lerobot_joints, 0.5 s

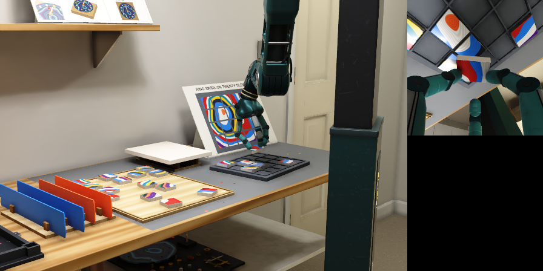R joints 67 17 81 22 -93 118, 235 -344 105, -31 9 -95, -95 -1 31, 46, tips 0 -31 153, 23 13 152, -32 18 152. Torso joints 823. Base. Camera -233 1374 479, 35 -92 -19, -93 -36 0
{"j1.pos": 66.5, "j2.pos": 17.2, "j3.pos": 81.2, "j4.pos": 22.0, "j5.pos": -93.1, "j6.pos": 118.0, "grip.pos": 31, "thumb_x.pos": 0.0, "thumb_y.pos": -30.8, "thumb_z.pos": 152.9, "index_x.pos": 23.0, "index_y.pos": 13.3, "index_z.pos": 152.3, "middle_x.pos": -31.7, "middle_y.pos": 18.3, "middle_z.pos": 152.1, "t1.pos": 823.2, "forward.pos": 0.0, "left.pos": 0.0, "turn_left.pos": 0.0}

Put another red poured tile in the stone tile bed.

{"j1.pos": 85.2, "j2.pos": 20.2, "j3.pos": 67.7, "j4.pos": 31.0, "j5.pos": -76.5, "j6.pos": 136.8, "grip.pos": 21, "thumb_x.pos": 0.0, "thumb_y.pos": -22.1, "thumb_z.pos": 150.2, "index_x.pos": 11.3, "index_y.pos": 6.6, "index_z.pos": 147.9, "middle_x.pos": -31.3, "middle_y.pos": 18.6, "middle_z.pos": 152.1, "t1.pos": 823.2, "forward.pos": 0.0, "left.pos": 0.0, "turn_left.pos": 0.0}
